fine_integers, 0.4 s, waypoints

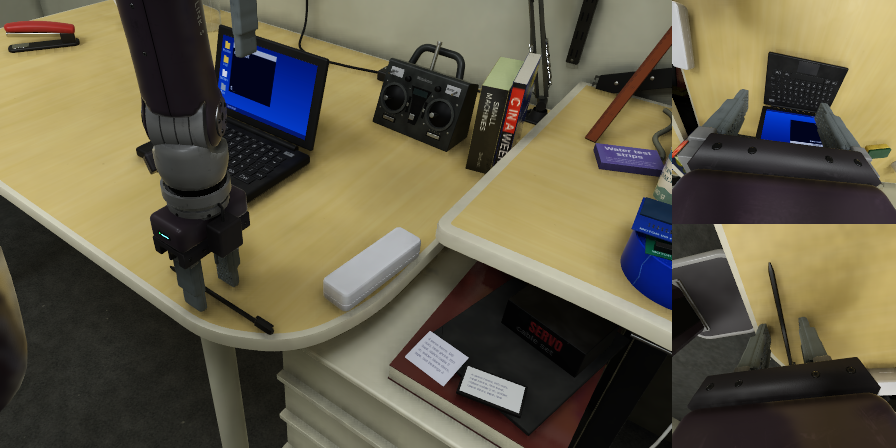R 370 35 17, -1 0 -100, 100 0 -1, 41. L 544 180 235, 0 0 -100, 0 100 0, 94. Camera 84 -355 482, 63 46 -62, 61 -79 2
36982,3539,1696,-22128,-22213,38,4101,54365,18018,23453,-8,-31399,9,9400

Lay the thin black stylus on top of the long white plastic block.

37001,3608,1140,-22185,-22214,-77,4101,54340,18013,23462,-7,-31406,-3,9400
